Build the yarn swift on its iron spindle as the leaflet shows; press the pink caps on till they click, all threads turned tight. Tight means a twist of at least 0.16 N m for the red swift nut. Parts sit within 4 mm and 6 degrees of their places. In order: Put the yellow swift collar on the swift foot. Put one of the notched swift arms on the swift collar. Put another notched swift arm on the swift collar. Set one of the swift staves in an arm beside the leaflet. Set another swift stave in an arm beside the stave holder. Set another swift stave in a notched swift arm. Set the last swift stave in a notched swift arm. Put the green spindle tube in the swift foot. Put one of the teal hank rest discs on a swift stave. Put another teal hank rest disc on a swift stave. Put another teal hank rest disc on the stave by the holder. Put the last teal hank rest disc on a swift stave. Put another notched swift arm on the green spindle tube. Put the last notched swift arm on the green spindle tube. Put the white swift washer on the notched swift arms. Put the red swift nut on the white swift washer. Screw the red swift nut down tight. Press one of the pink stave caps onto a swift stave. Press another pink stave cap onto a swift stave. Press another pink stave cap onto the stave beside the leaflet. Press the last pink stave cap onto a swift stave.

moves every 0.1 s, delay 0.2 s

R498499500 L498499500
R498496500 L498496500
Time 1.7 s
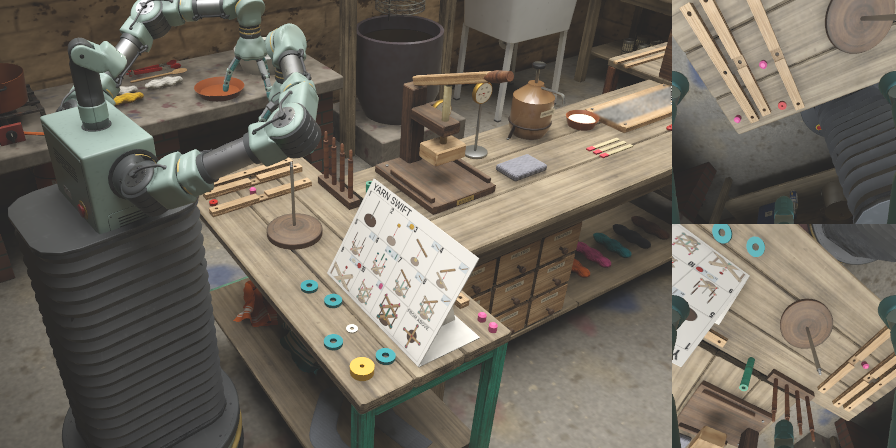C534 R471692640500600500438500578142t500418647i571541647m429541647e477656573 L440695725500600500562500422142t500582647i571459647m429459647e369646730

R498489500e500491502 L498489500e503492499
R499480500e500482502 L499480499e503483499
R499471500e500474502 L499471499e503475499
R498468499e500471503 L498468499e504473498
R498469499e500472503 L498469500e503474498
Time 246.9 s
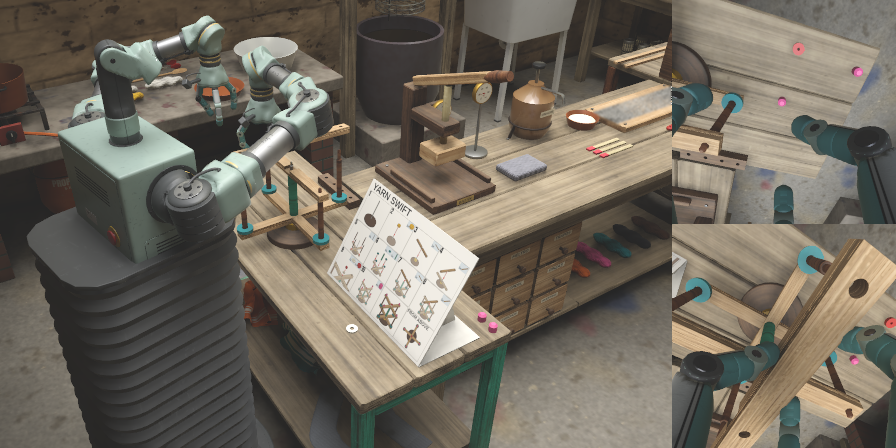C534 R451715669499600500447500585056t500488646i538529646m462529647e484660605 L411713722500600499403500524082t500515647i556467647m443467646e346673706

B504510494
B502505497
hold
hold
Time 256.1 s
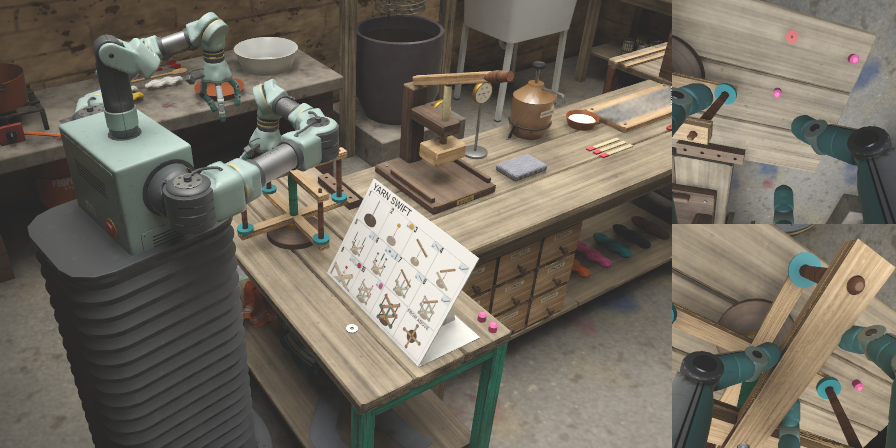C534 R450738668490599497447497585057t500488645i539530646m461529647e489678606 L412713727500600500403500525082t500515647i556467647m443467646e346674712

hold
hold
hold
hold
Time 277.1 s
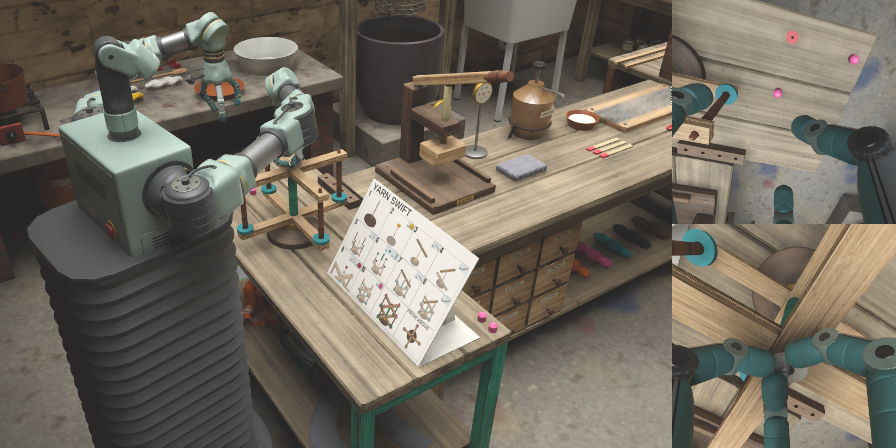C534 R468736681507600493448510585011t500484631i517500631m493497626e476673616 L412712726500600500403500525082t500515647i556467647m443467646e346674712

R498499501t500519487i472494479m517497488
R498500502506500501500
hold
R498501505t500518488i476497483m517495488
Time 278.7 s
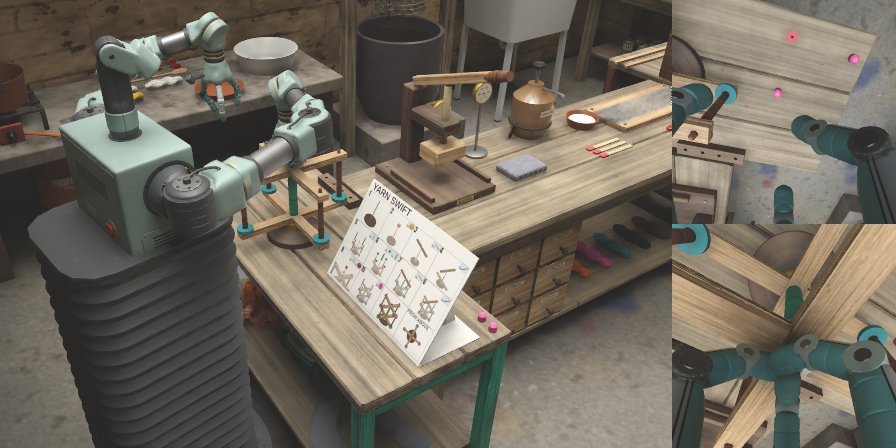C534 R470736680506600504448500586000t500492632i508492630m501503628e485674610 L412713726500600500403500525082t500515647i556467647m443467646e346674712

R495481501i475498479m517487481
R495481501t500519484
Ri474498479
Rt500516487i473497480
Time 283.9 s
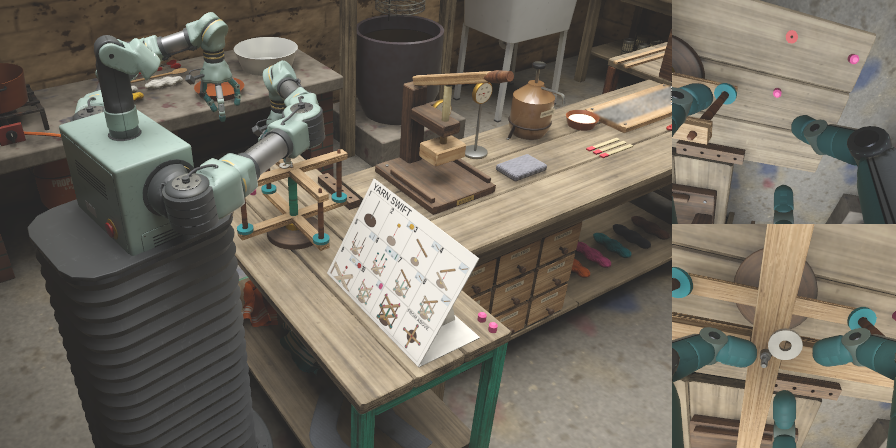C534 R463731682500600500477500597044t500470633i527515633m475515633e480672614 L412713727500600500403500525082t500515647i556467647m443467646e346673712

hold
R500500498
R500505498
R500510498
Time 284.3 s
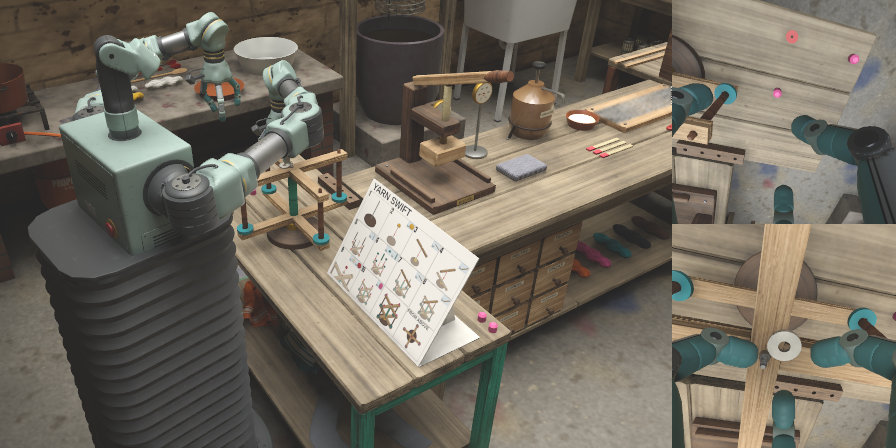C534 R462731682500600500478500597042t500471633i525514633m474514633e479672614 L412713727500600500403500525082t500515647i556467647m443467646e346673712

R500514498
R500514498
R500512498
R500509498
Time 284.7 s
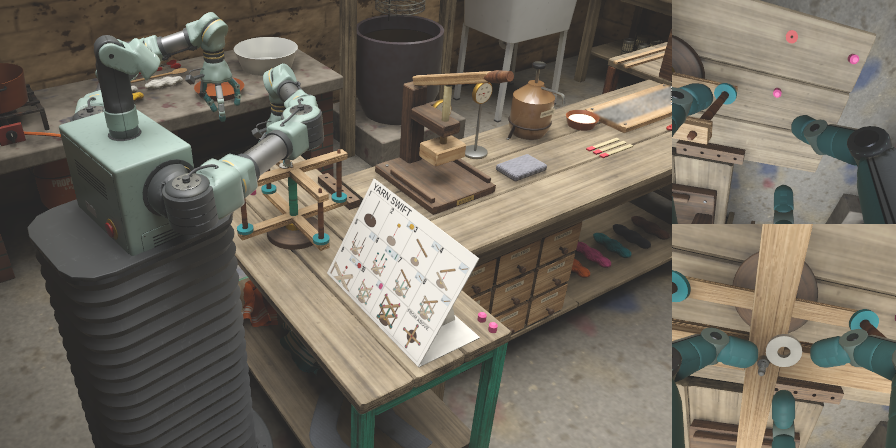C534 R462735682500600500477500597042t500471633i525514633m474514633e480675614 L412713727500600500403500525082t500515647i556467647m443467646e346673712

R500505498
hold
hold
Rt500501500i499500500m501500500
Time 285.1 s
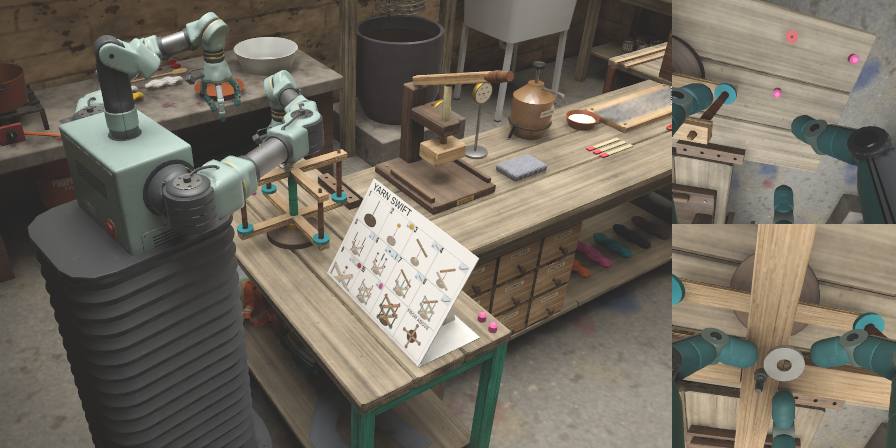C534 R463738683500600500477500597042t500471633i525514633m474514633e480677614 L412713727500600500403500525082t500515647i556467647m443467646e346673712

Rt500505500i496498500m505498500
Rt500505500i496498500
Rt500504500i496498500m505497500
Rt500503500i496497500m504497500
Ri496497500m504497500
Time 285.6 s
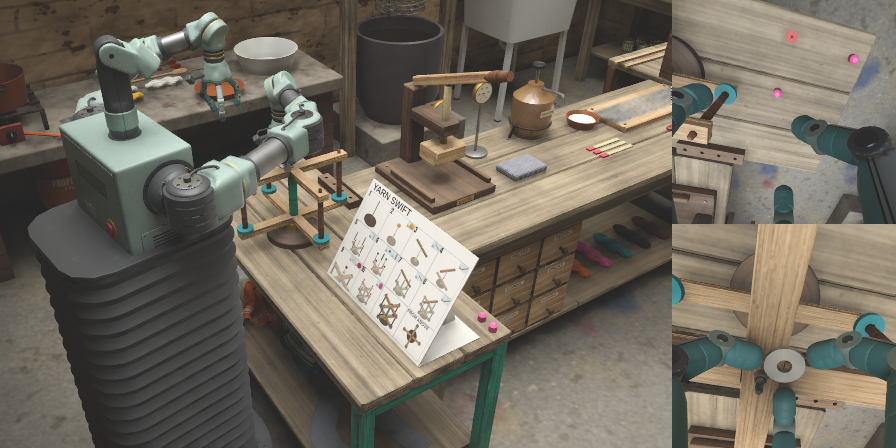C534 R463738683500600500477500597033t500476632i522513633m479512633e480677614 L412713727500600500403500525082t500515647i556467647m443467646e346673712

Rt500503500i496497500m505497500
Rt500503500i495498500m505497500
Rt500504500i495498500m505497500
Rt500500499i498499499m502499499
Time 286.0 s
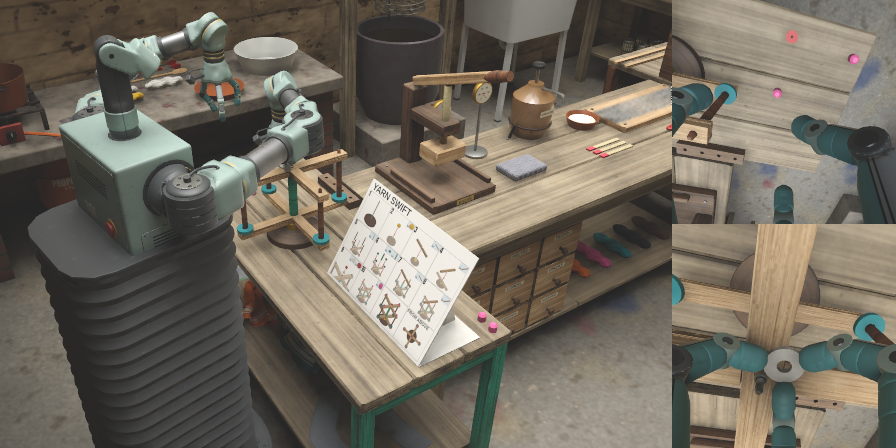C534 R463738683500600500477500597024t500479633i517510633m484509633e480677614 L412713727500600500403500525082t500515647i556467647m443467646e346673712

Rt500502498i496497496m505498496
Rt500503497i494497495m506497495
R500500498i494497496
hold
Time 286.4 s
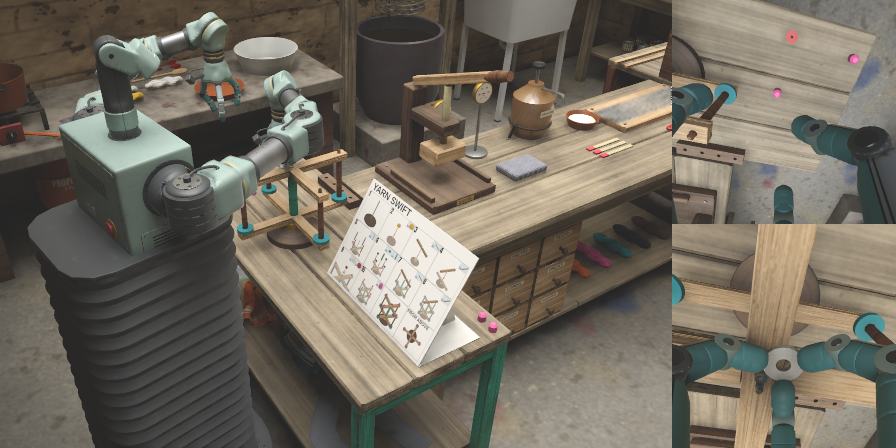C534 R463738683500600500477500597023t500479632i517509633m484509633e480677614 L412713727500600500403500525082t500515647i556467647m443467646e346673712

hold
R499500498
hold
hold
R500500498
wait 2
R500498498
R499495498
R499492498
R498489498
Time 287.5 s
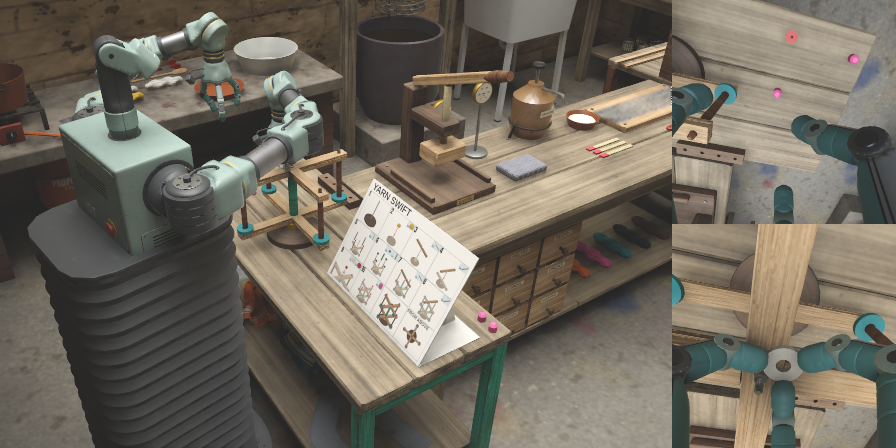C534 R463738682500600500477500597023t500479632i517509632m484509633e480677614 L412713727500600500403500525082t500515647i556467647m443467646e346673712

R499488498
R499487498
R500487498
R500488498
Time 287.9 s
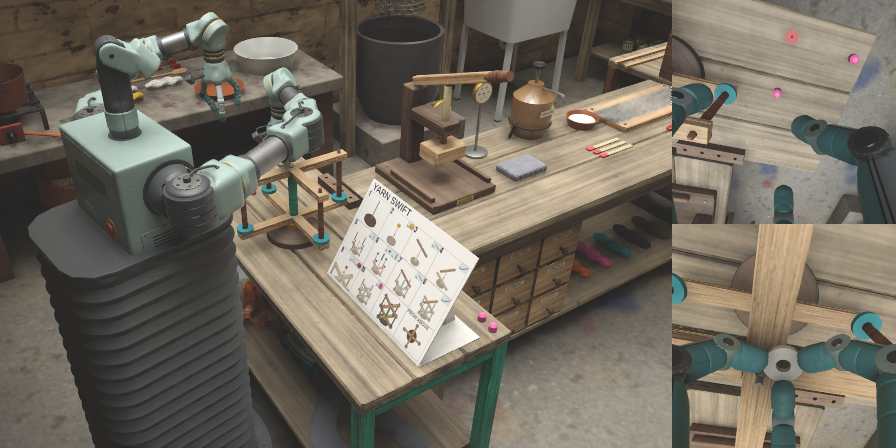C534 R462735682500600500477500597023t500479632i517509632m484509633e480675614 L412713727500600500403500525082t500515647i556467647m443467646e346673712

R503491497
R506493497
R510496496
R512498495
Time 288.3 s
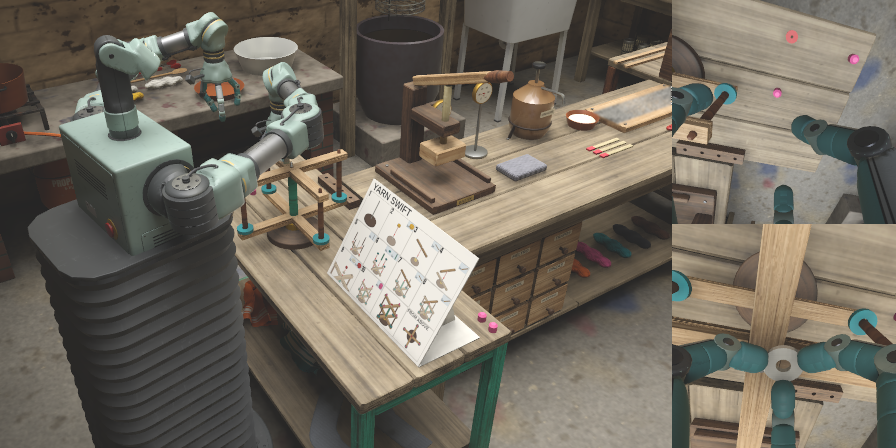C534 R463732682500600500477500597023t500479632i517509632m484509633e480673613 L412713727500600500403500525082t500515647i556467647m443467646e346673712

R511499495
R509500496
R505500497
hold
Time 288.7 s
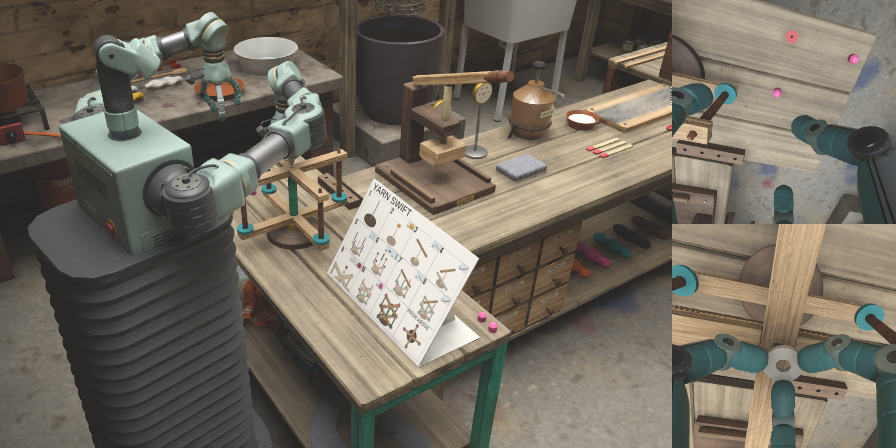C534 R467731682500600500477500597023t500479632i517509632m484509633e482672612 L412713727500600500403500525082t500515647i556467647m443467646e346673712

hold
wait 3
R500500497
R500502497t500503499i495496497m506498497
R500504498
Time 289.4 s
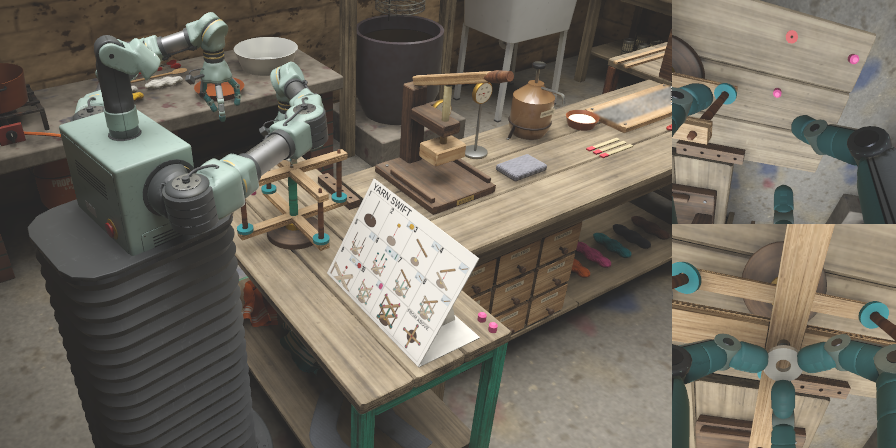C534 R468731681500600500477500597023t500479632i517509632m484509633e482673612 L412713727500600500403500525082t500515647i556467647m443467646e346673712

R499505498500500501500
R499505498
R499505498
R500505498
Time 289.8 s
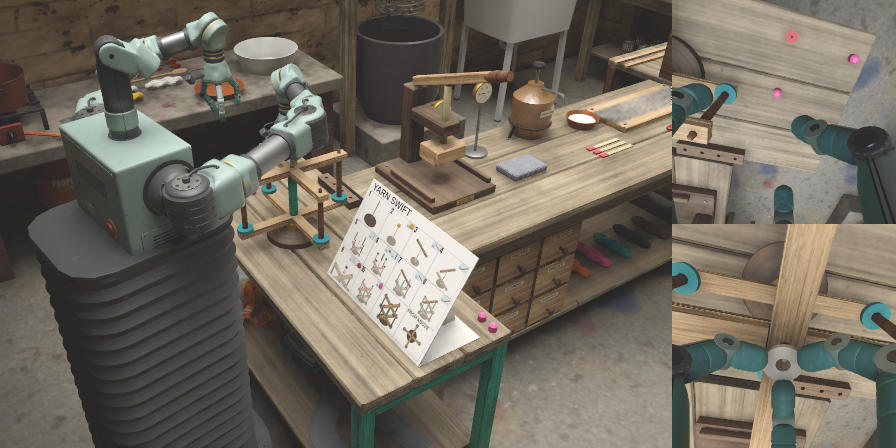C534 R468733681499600500477500597023t500479633i518509633m485508633e482674612 L412713727500600500403500525082t500515647i556467647m443467646e346673712

R500505498
R500504498
R500504498
R500504498
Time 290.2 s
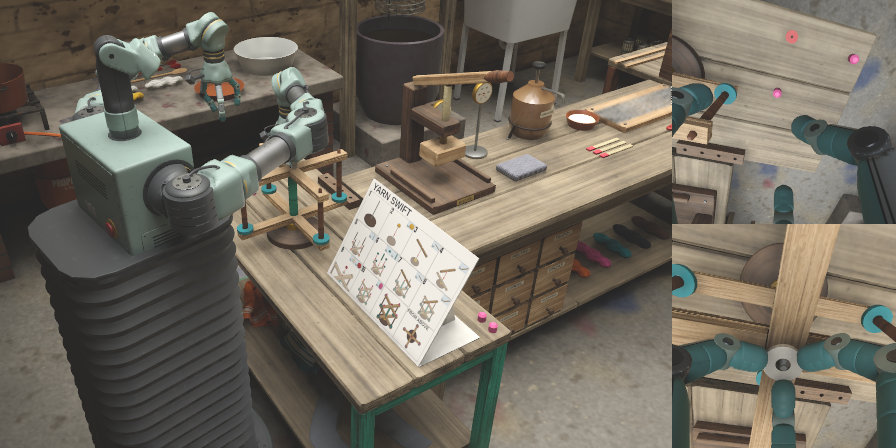C534 R468735681499600499477500597023t500478633i518509633m485508633e482675612 L412713727500600500403500525082t500515647i556467647m443467646e346673712

R499505498
hold
hold
hold
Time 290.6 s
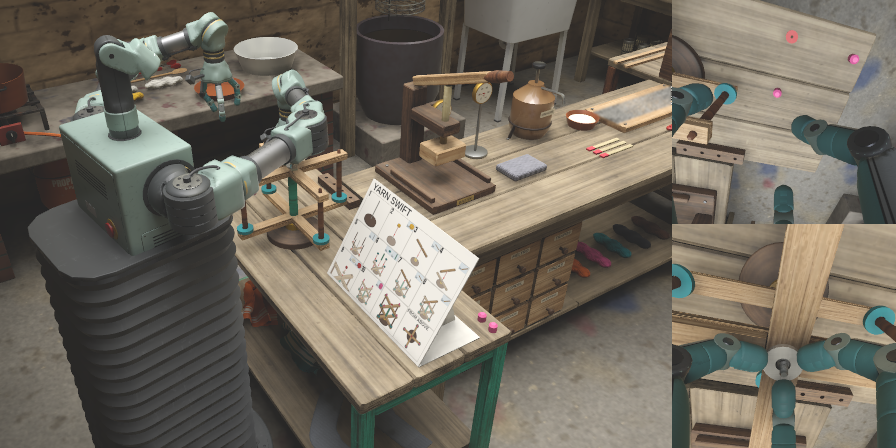C534 R468737681499600500477500597023t500479633i518509633m485509633e482677612 L412713727500600500403500525082t500515647i556467647m443467646e346673712

hold
hold
hold
R499499497
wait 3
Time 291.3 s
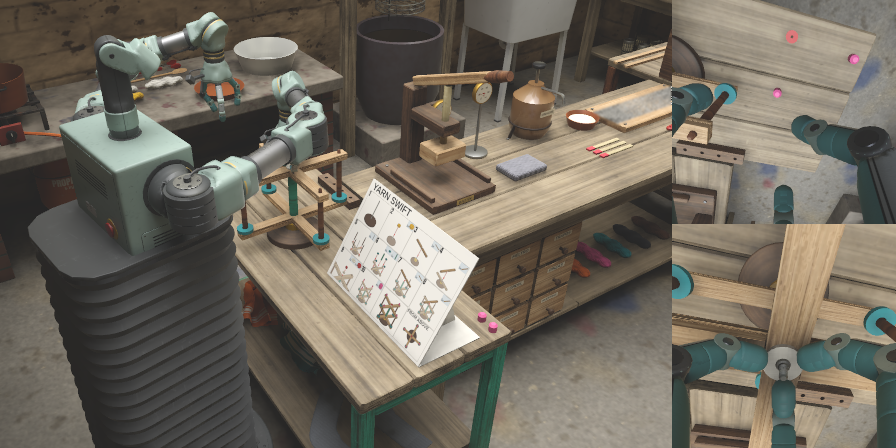C534 R467738681499600500477500597023t500479633i518508633m485509633e482677612 L412713727500600500403500525082t500515647i556467647m443467646e346673712

Ri495498497m503497498
Rt500501499i498499499m501499499
Rt500499500i501500500m499500500
Rt500497500i502501500m498501500
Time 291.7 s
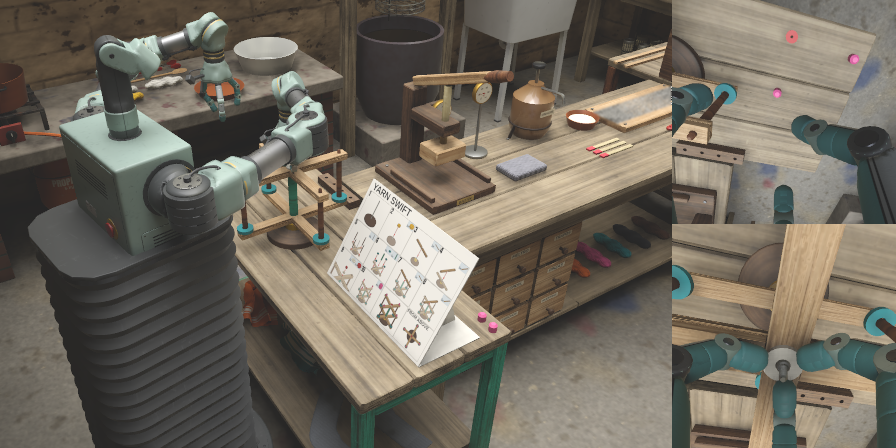C534 R467738681499600500477500597023t500479633i518509633m485509633e482677612 L412713727500600500403500525082t500515647i556467647m443467646e346673712

Rt500496500i504502500m497502500
Rt500495500i505503500m494504500
Rt500494500i506505500m492505500
Rt500496500
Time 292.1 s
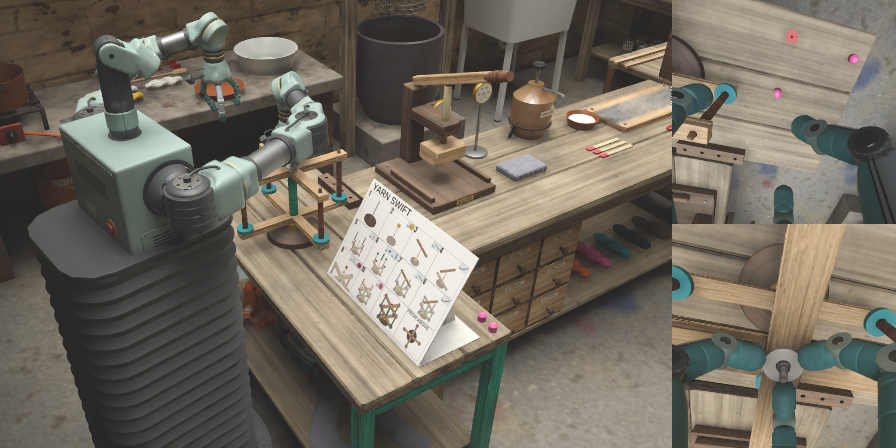C534 R467738681499600499477500597029t500476633i520510633m482511633e482677612 L412713727500600500403500525082t500515647i556467647m443467646e346673712

Rm496502500
hold
hold
hold
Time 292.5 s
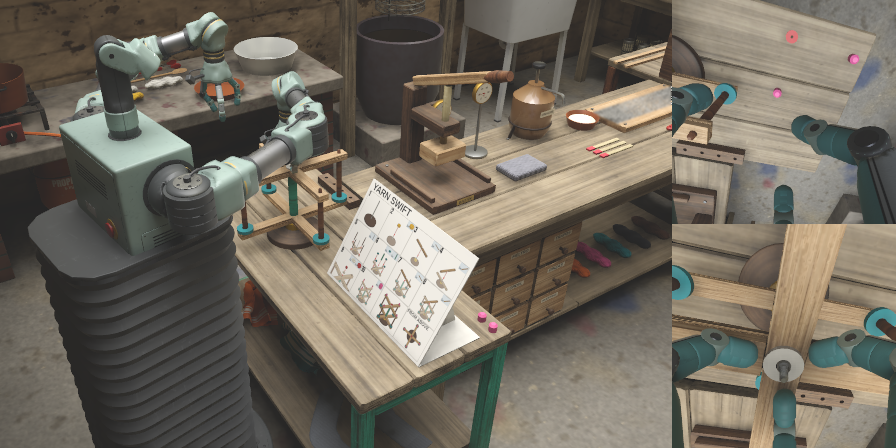C534 R467738681499600500477500597042t500471633i525514633m475515633e482677612 L412713727500600500403500525082t500515647i556467647m443467646e346673712

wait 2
R500489498 L498509497t500516500i493504500m507505500
R500479497 L495521496i490506500m511506500
R502473494 L491537494t500512500i490506500m511506500
R505475488500499500500 L489548493500499500500i490506500m511506500
R512479477500497500500 L487560492i490506500m511506500
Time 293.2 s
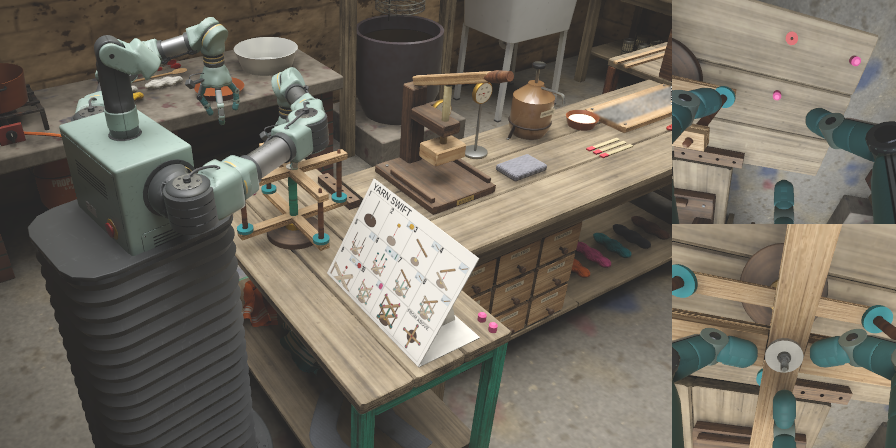C534 R468733681499600500477500597042t500471633i525514633m475515633e483673611 L411719726500600500403500525078t500530647i548472647m453472646e344677712

R519483466500495500500 L486567492500499500500i490506500m510506500
R527487453500493500500 L485571491500499499500i490506500m510506500
R531491444500491500500 L485572491501498499500i490506500m510506500
R535494438500488500500 L486572491t500499500i499501500m501501500
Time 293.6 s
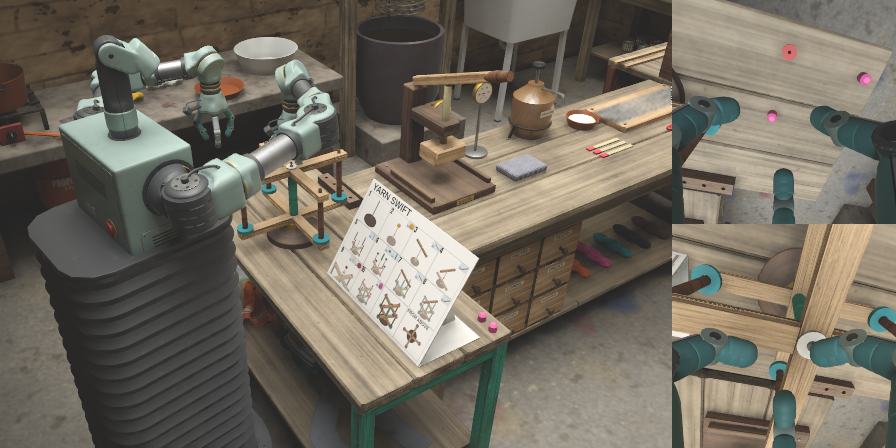C534 R473727671499600500472500596042t500471633i525514633m475515633e492669602 L406742724499600499403500524060t500531647i536479647m465479647e338689710

R535498435499486501500 L487570492t500491497i491505497m509505497
R536501435499483501500 L488564493500499500500t500500499i497502500m503502500
R536503435499481500500 L491556495t500503501i497502501m503502501
R537504435500479500500 L494543496t500501500i498501500m502501500
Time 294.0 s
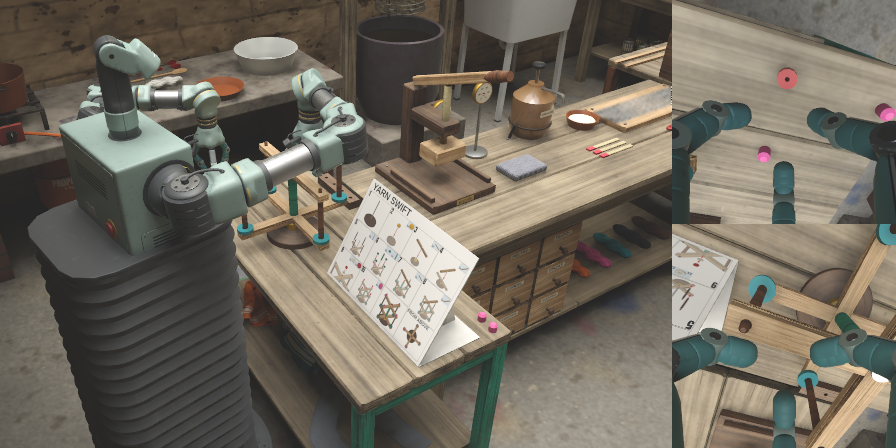C534 R486726649499600500457500590042t500471633i525514633m475515633e507668581 L401768721500600500403500523044t500526645i528484645m473484645e333700707

R537505434500478500500 L497531497t500491497i489506496m511506496
R537505434500476500500 L499517498t500501500i499501500m501500500
R536506434499474500500
R536508435499473500500
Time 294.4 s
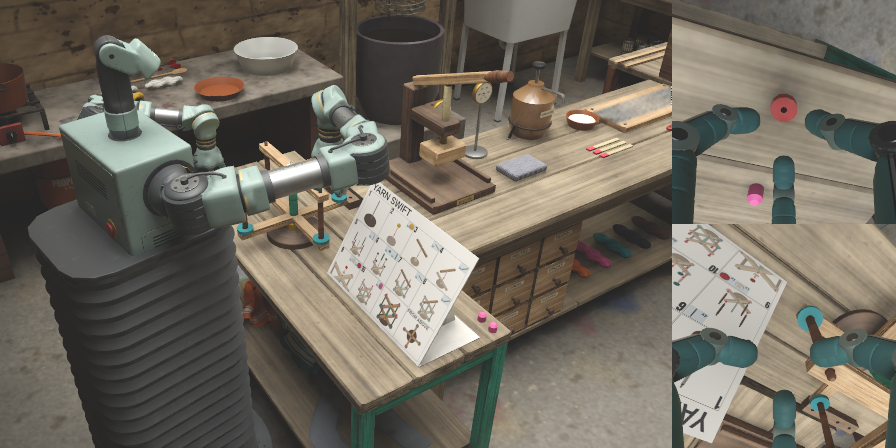C534 R499728626499600500435500576042t500471633i525514633m475515633e516667558 L400781721500600500403500522035t500525645i523487644m478487644e333706705

R536509436499473500500 Lm497499501
R536509436500472500500
R536509436500472500500
R535511436500474500500
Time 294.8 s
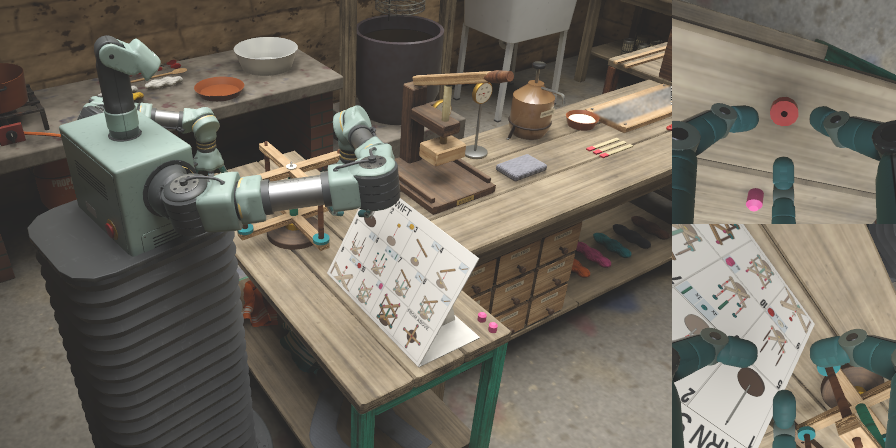C534 R512731604499600499414500550042t500471633i525514633m475515633e518668534 L400781721500600500402500522045t500531646i527485646m473485646e333706705

R534511438500476500500
R530510445500480500500
R526509453500483499500
R519508464499488499500
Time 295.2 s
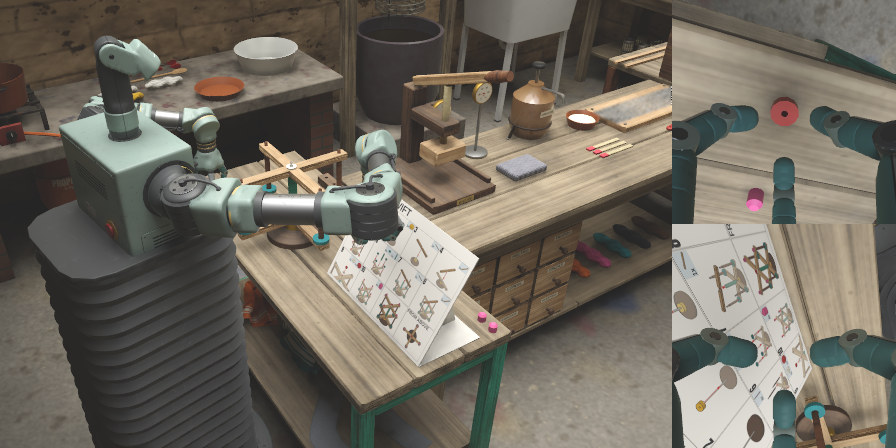C534 R524735582499600500403499523042t500471633i525514633m475515633e514670513 L400781721500600500402500522046t500531646i527485646m473485647e333706705

R514506473499492499500
R508503484500496500500
R504500493500498500500
hold
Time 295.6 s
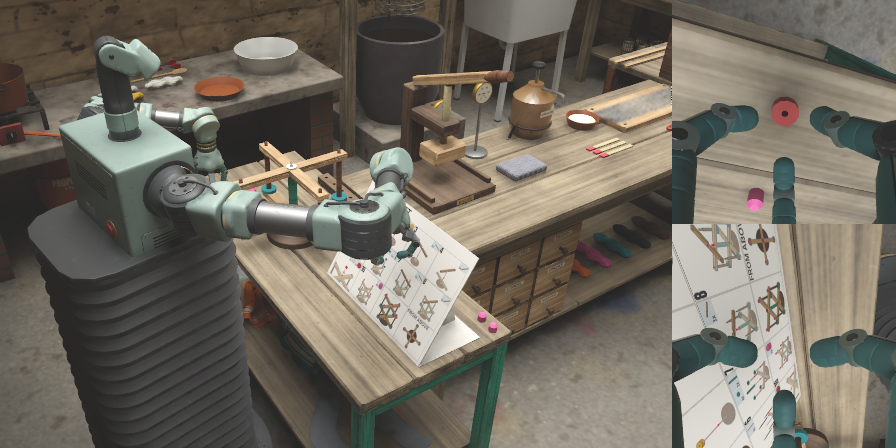C534 R530738572500600499401500511042t500471633i525514633m475515633e511672504 L400781721500600500402500522046t500531646i527485646m473485647e333706705

hold
hold
hold
hold
R498499500
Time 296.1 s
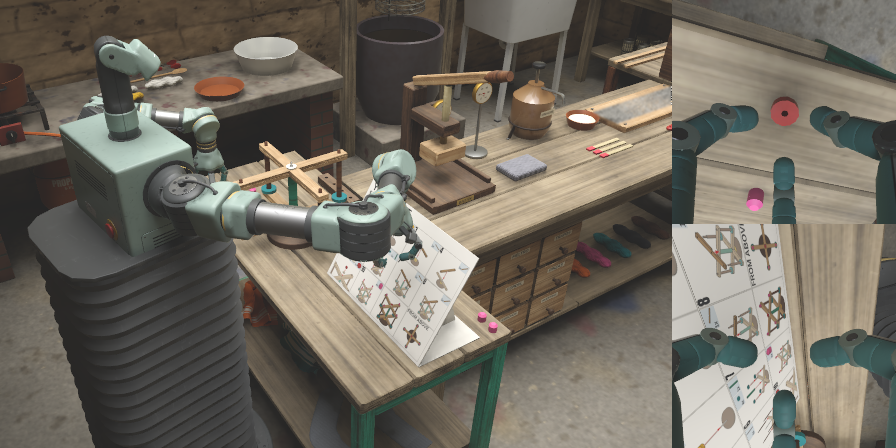C534 R530738571500600499401500511042t500471633i525514633m475515633e511672504 L400781721500600500403500522046t500531646i527485646m473485647e333706705

R498499501 L500499499
hold
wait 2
L499503500
L498509500
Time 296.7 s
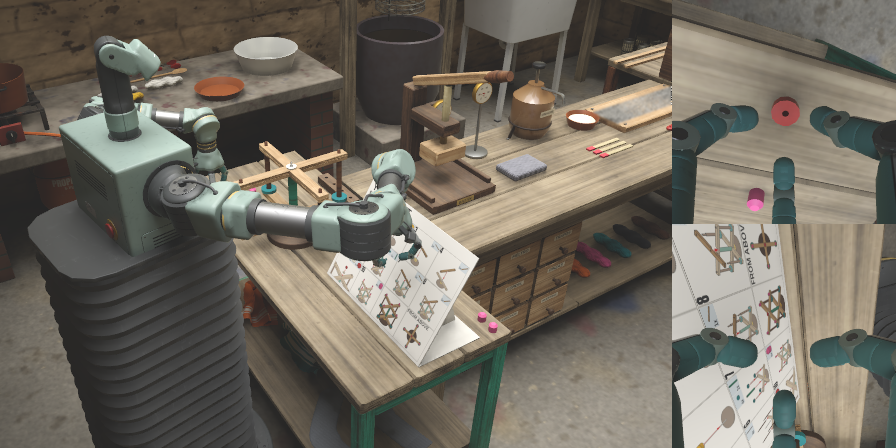C534 R530738572500600499401500511042t500471633i525514633m475515633e511672505 L400781721500600500402500522046t500531646i527485646m473485647e333707705

L498514500
L499517500
L500517500
L500516499
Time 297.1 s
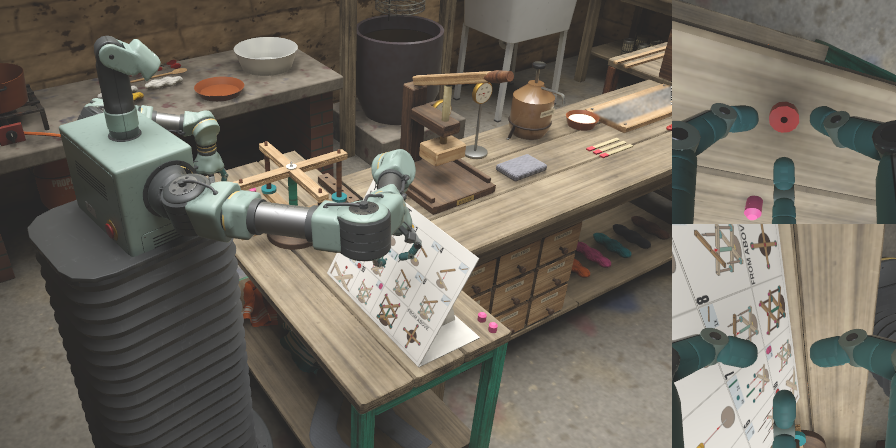C534 R530738572500600499401500511042t500471633i525514633m475515633e511672505 L400786721500600500402500522046t500531646i527485646m473485647e334709705

L499512499
L499509500
L499505500
hold
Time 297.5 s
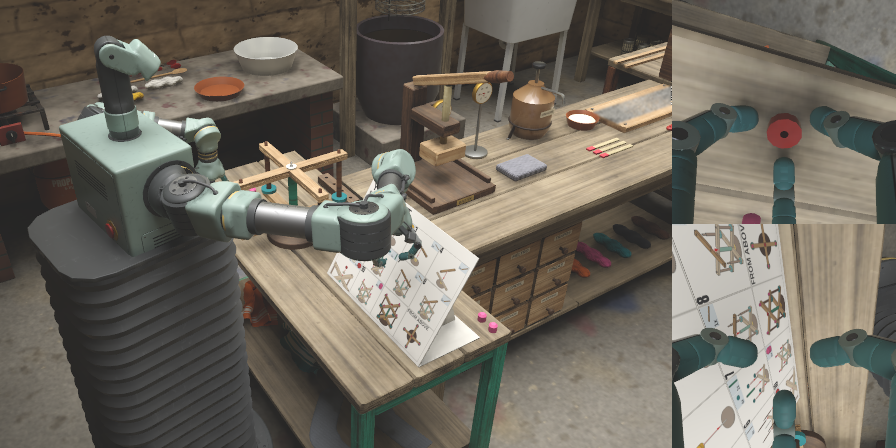C534 R530738572500600499401500511042t500471633i525514633m475515633e511672505 L400791721500600500403500522046t500531646i527485646m473485647e335711704

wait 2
Lt500496500i496502500m504502500
hold
Lt500496500i496502500m504502500
Lt500496500i496502500m504503500
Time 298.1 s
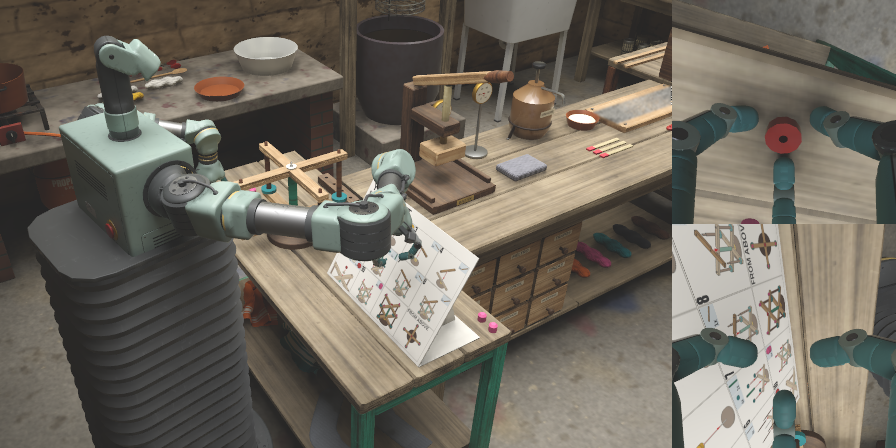C534 R530738572500600499401500511042t500471633i525514633m475515633e511672505 L400792721500600500403500522042t500529646i525486646m475485647e335712704

Lt500496500i496502500m504503500
Lt500496500i496502500m504503500
Lt500496500i496502500m504502500
Lt500496500i496502500m505502500
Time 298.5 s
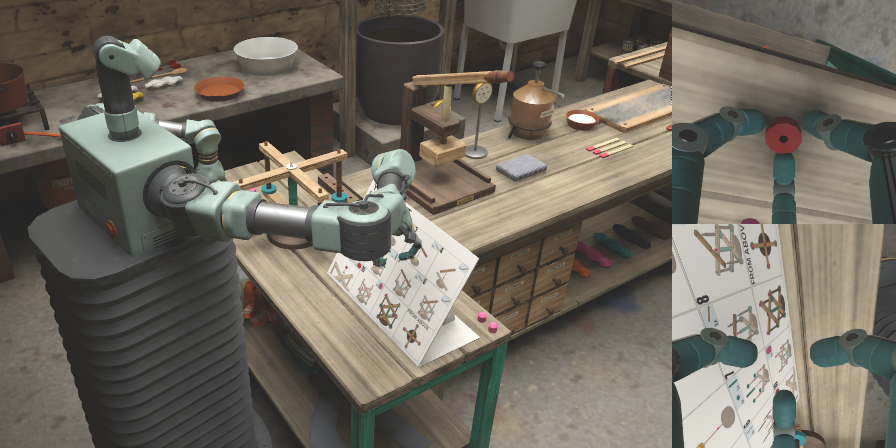C534 R530738572500600499401500511042t500471633i525514633m475515633e511672505 L400792721500600500403500522031t500524646i520488646m479489647e335712704

Lt500496500i496502500m505502500
Lt500501500i500501500m502501500
Lt500497498i495503497m505503497
Lt500493496i489506494m510506494
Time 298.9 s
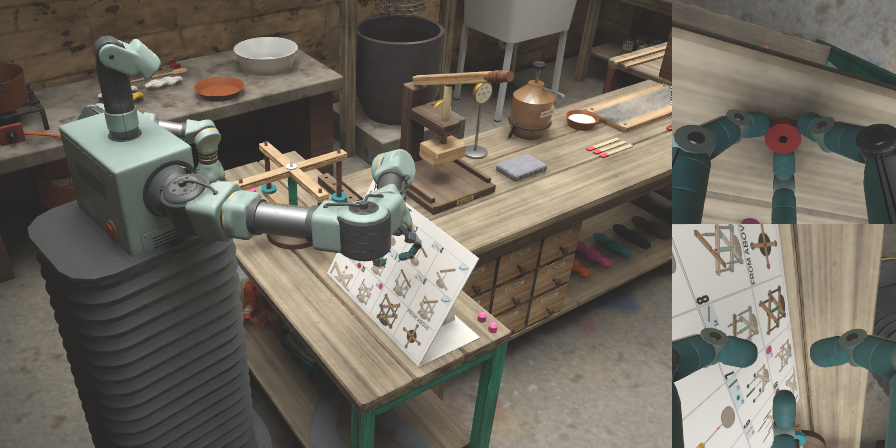C534 R530738572500600499401500511042t500471633i525514633m475515633e511672505 L400792721500600500403500522024t500520647i518490647m483490647e335712704

Lt500489496i486507493m513508493
Lt500490496
Lm513506494
Lt500493497i489507495m511505495
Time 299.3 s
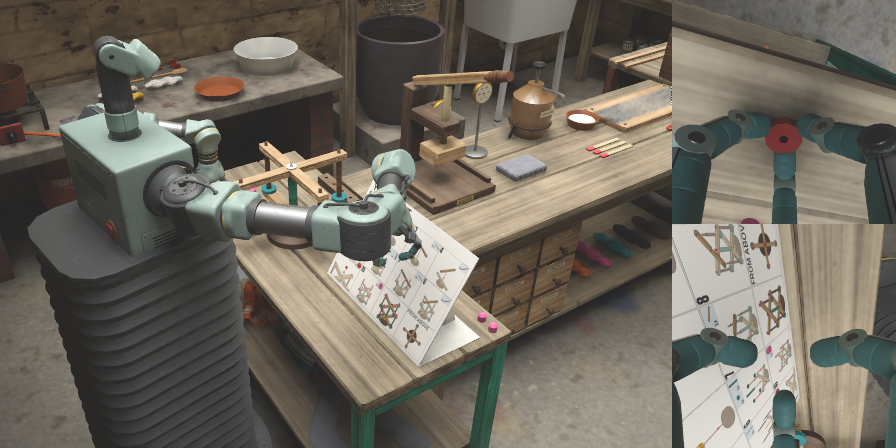C534 R530738572500600499401500511042t500471633i525514633m475515633e511672505 L400792721500600500402500522022t500519646i517490646m484492646e335712704

Lt500494498i491505496m509503496
hold
hold
L500489499
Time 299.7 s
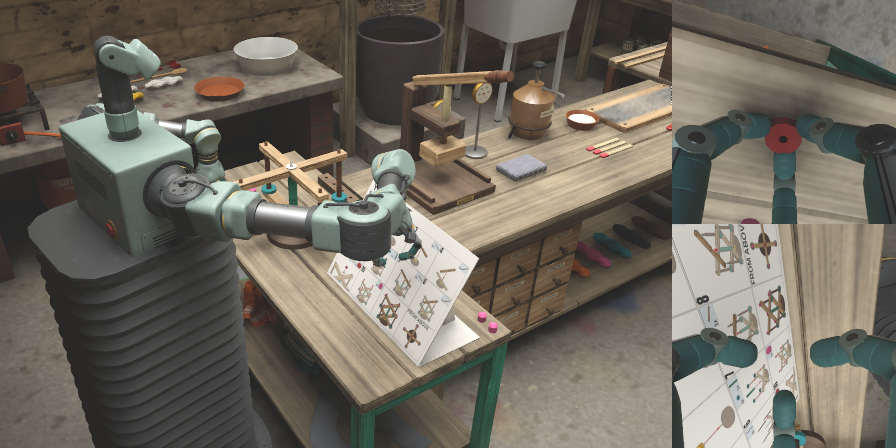C534 R530738572500600499401500511042t500471633i525514633m475515633e511672505 L400792721500600500403500522022t500519646i517490646m484491646e335712704

L500478498
L502464496
L505455493
L513444488
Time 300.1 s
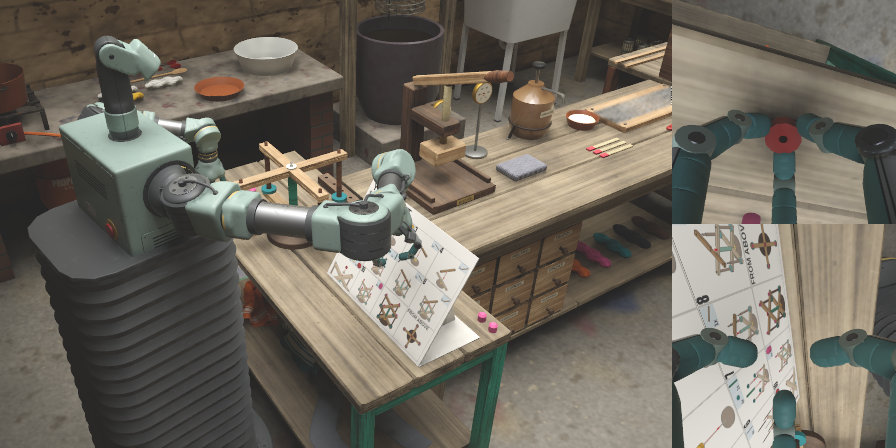C534 R530738572500600499401500511042t500471633i525514633m475515633e511672505 L400787721500600500403500522022t500519646i517490646m484491646e334709705

L520438483
L527435478e522478511
L533437474500500500500t500493497i490506495m510505496e531477512
L538440471t500492496i488507494m511505494
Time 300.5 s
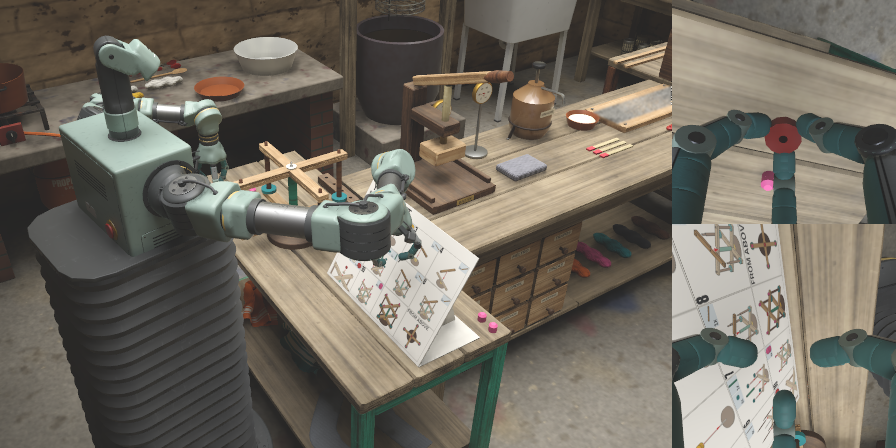C534 R530738572500600499401500511042t500471633i525514633m475515633e511672505 L405768717500600500402500522022t500519646i517490646m484491646e336701707

L542443469
L546446469
L549450468m511505495
L552454468
